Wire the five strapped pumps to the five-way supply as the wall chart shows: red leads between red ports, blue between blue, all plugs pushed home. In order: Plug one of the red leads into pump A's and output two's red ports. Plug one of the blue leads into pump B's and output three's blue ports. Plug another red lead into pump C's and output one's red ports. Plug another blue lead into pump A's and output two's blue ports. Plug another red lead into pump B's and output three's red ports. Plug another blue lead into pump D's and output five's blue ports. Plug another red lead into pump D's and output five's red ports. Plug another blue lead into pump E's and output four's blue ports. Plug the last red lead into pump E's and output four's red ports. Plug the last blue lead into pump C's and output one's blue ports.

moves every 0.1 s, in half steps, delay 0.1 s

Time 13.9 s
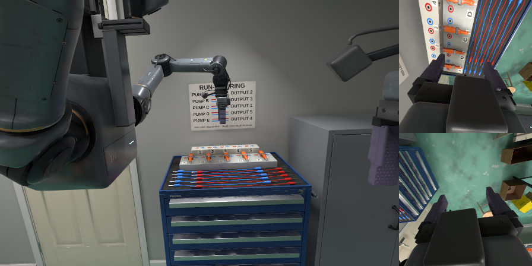C514 R555532293500600500499500400094e480464286 L527550513500600500499500400094e454474518

hold
R500498500 L500498500
R500492500e500492500 L500492500e500492500
R500482500e500482500 L500482500e500482500
R500474500e500472498 L500474500e500472500
R500468500e500466498 L500468500e500466500
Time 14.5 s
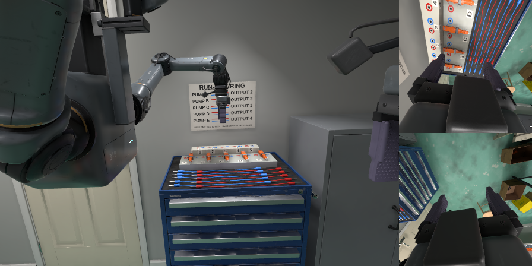C514 R555530293500600500499500400094e480462286 L527547513500600500499500400094e454472517

R500460500e500460500 L500460500e500460500
R500454500e500458504 L500452500e500456498
R500448500e501456506 L500448500e500456496
R500454500e502458504 L500456500e500458498
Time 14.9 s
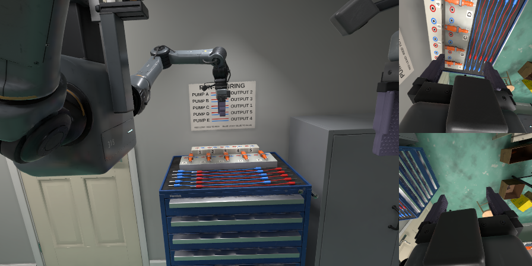C514 R555521293500600500499500400094e480453287 L527538513500600500499500400094e454463517

R500458500e500458502 L500458500e500458500
R500460500e500460500 L500460500e500460500
R500462500e500462498 L500462500e500462500
R500462500e500462500 L500462500e500462500
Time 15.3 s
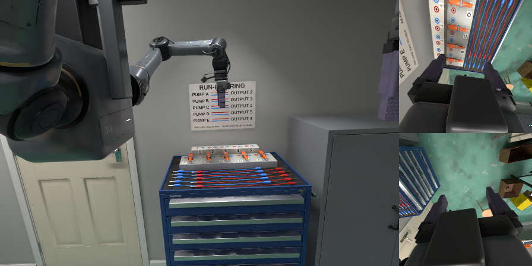C514 R554511293500600500499500400094e480444287 L527528513500600500499500400094e454453517

R500464500e500462500 L500462500e500462500
R502464500e500462500 L502464500e500462500
R500464500e500462498 L500464500e500462500
R500460500e500460500 L500460500e500460500
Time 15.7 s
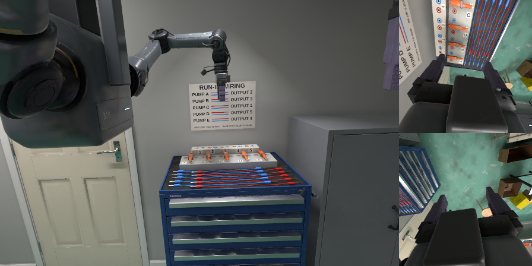C514 R555503293500600500499500400094e480435287 L527520513500600500499500400094e454445517

R500460500e500460500 L500460500e500460500
R500458500e500460500 L500460500e500460500
R500460500e500460500 L500462500e500462500
R500460500e500460500 L500460500e500460500
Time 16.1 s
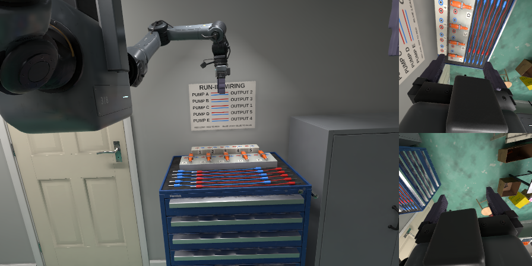C514 R555493293500600500499500400094e480426287 L527511513500600500499500400094e454436517

R500462500e500460498 L500460500e500460500
R500462500e500460498 L500460500e500460500
R500460500e500460500 L500460500e500460500
R500460500e500460500 L500460500e500460500
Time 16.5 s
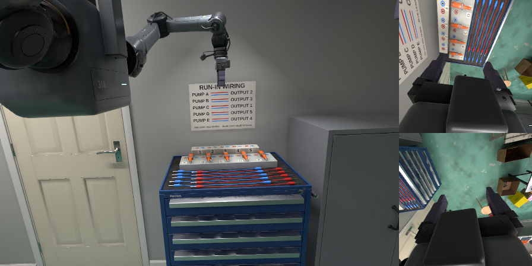C514 R555485293500600500499500400094e480417287 L527502513500600500499500400094e454427517

R500458500e500460502 L500458500e500460500
R500460500e500460500 L500460500e500462500
R500462500e500460500 L500462500e500460500
R500462500e500460500 L500462500e500460500
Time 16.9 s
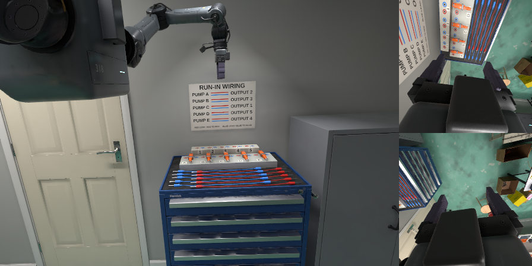C514 R555475293500600500498500400094e480408287 L527493513500600500499500400094e454418517

R500460500e500460500 L500460500e500460500
R500460500e500460500 L500460500e500460500
R500464500e500462498 L500464500e500462502
R500472500e501466492 L500472500e502466504
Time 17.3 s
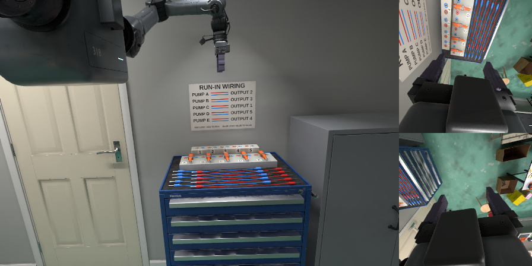C514 R555467293500600500499500400094e480399287 L527484513500600500499500400094e454409517

R500482500e501476494 L500482500e502476504
R500490500e500488498 L500490500e500488502
hold
hold
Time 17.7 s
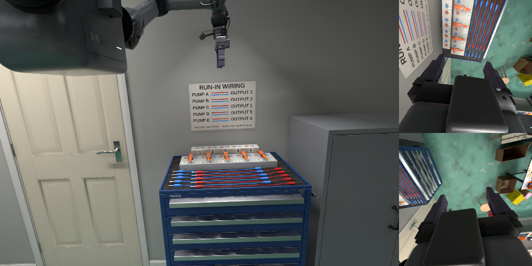C514 R555462293500600500499500400094e480394286 L527480513500600500499500400094e454403518

hold
hold
B500500501
B502498505
B504496512
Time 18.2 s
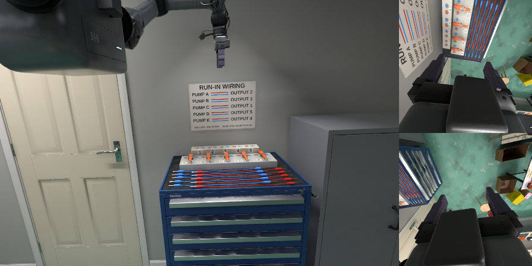C514 R555462293500600500499500400094e480394286 L527479514500600500499500400094e454403518

B506494519
B509491526
B511489532
B513488538
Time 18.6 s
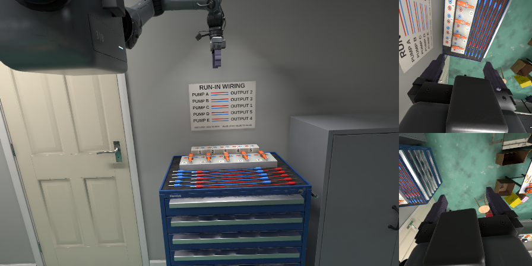C514 R564462299500600500505500400094e489394287 L522479517500600500506500400094e449403517

B515486543
B517484549
B519482554
B520481559
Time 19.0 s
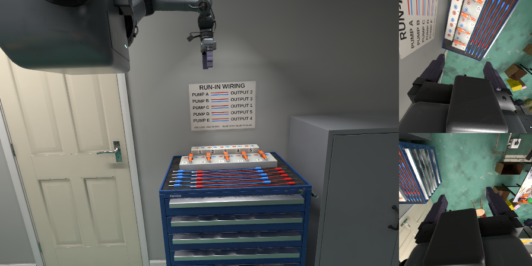C514 R583462314500600500520500402094e508394291 L509479524500600500520500402094e438403513

B522480564
B524479568
B525478571
B526477574
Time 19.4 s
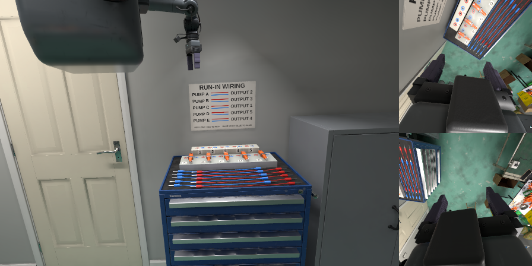C514 R605462339500600500539500408094e536394301 L490479530500600500539500408094e423404505

B527476576
B528475579
B528474580
B528474581
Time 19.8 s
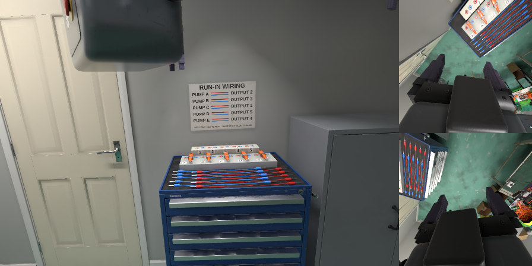C514 R624462375500600500560500420094e566394321 L467479532500600500560500420094e408404492

B529475582
R500500500 B529475582
B529475581
B528475580
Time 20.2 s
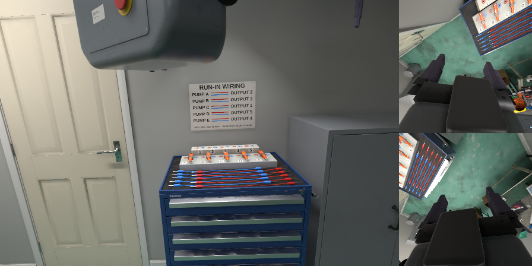C514 R634462415500600500578500438094e591394349 L442479528500600500578500438094e395404475

B528475578
B527476576
L500500500 B525477573
B524478570
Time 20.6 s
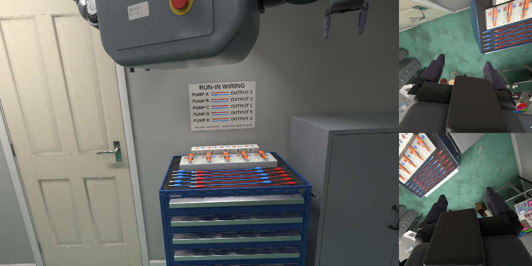C514 R634462456500600500591500459094e609394381 L421479519500600500591500459094e388404456

B523479566
B522480562
B520482557
B518483553
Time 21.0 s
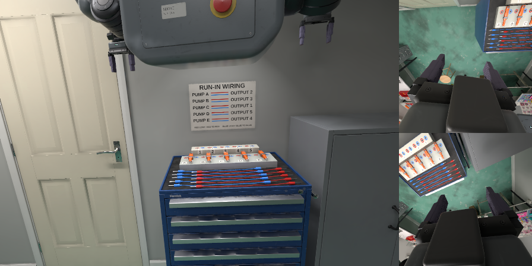C514 R626462488500600500598500478094e617394411 L405479507500600500598500478094e385404438

B516485547
B514487541
B512489535
B510490529
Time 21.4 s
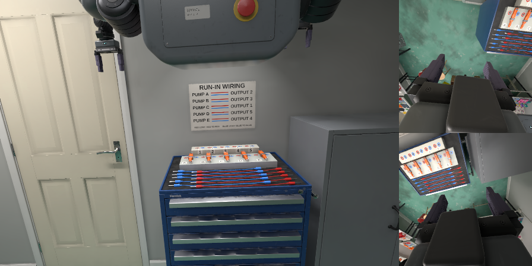C514 R617462510500600500600500492094e618394433 L395479497500600500600500492094e386404425

B508492523
B505494517
B503497510
hold
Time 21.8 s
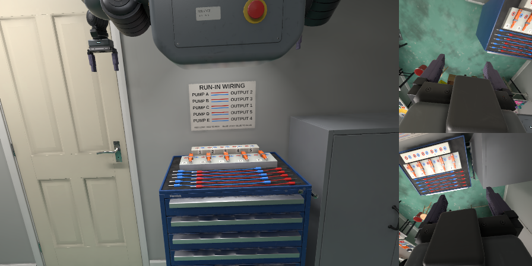C514 R612462519500600500600500498094e618394444 L391479492500600500600500498094e387403419

hold
hold
hold
R498506502502496502460 L498504500500504502460
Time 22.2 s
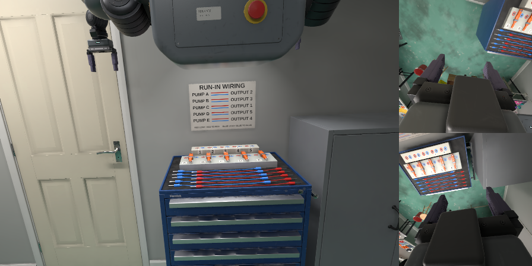C514 R612462519500600500600500499094e618394445 L391479492500600500600500499094e387403419

R484540517507474517460 L484526495501524506460e505488490
R471576530515448531460 L469550487503548512460e504488482
R461598533523438536500e585580493 L465562485505560514500e488506477
R457604534531440537460e593610496 L467568485505564514460
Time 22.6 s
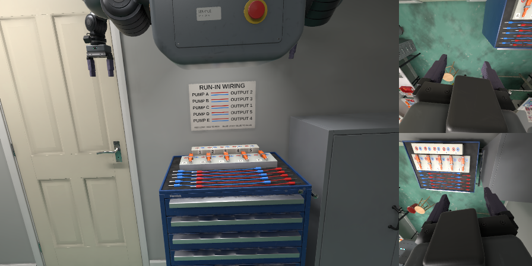C514 R607474524484599506596514526077e625400445 L386487490494600502596507473078e387402417

R457610534539444537460e589624488 L471574483507568515460
R459614531547446534465e576616476 L481578484507568513465
R458612522554450527500e563600465 L493580487509568513500
R458610518560456521500e551592462 L501582492509568513500
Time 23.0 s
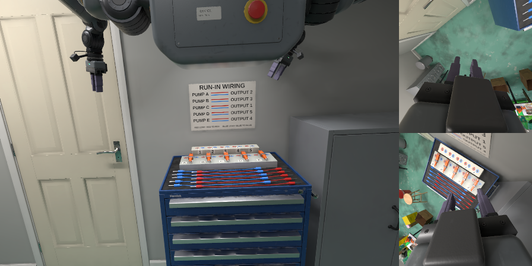C514 R598498531454587520570521568050e643424443 L381504487487598512569518430021e381409411

R461608511565464514500 L515586493511564511500
R464602503566472506500 L528584496513560509500
R468600495566480498500 L542588500515556507500e483538488
R471598491569488490500e516574473 L554592503520554506500e484540495
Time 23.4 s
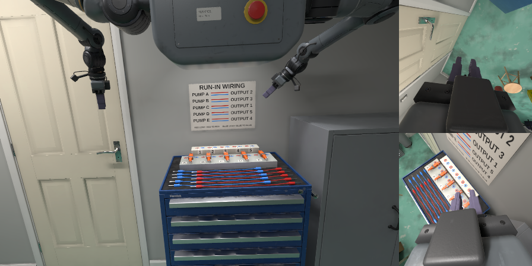C514 R589522533440567543548487587021e652442436 L386523486489596527526529408021e376419405

R475594484566498480500e510576477 L566592502524548504500
R480590476561508473500e501576486 L576590503528540502500
R487584469553516468500e492568499 L584588503530532501500
R491580463543524464500e483574507 L590584502530524501500
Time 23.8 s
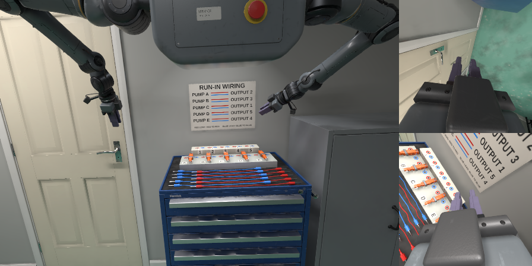C514 R584542529450550571541441570021e654458432 L401544487499589547493546412021e372431405

R496576455532528461500e475580512 L595582498528516500500
R501574448520532458500e466578519 L595578494526508500500
R507572442506534456500e460572527 L597574492522498502500
R508574436494534455500 L597572488516492501500
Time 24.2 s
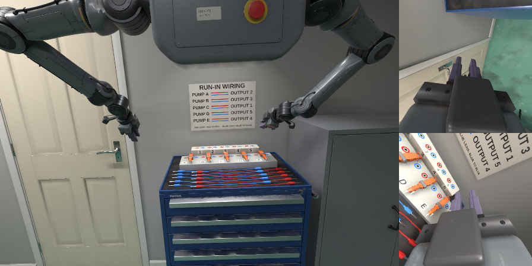C514 R583559519482544588531418548021e649474435 L422561486503577563484563424021e370457402

R512570433484532454500 L600570485508490503500
R514568429476532454500 L600566485502486504500
R519564425470530453500e439550535 L604562483494486505500
R517560421466526455500e436540539 L602562479487486507500
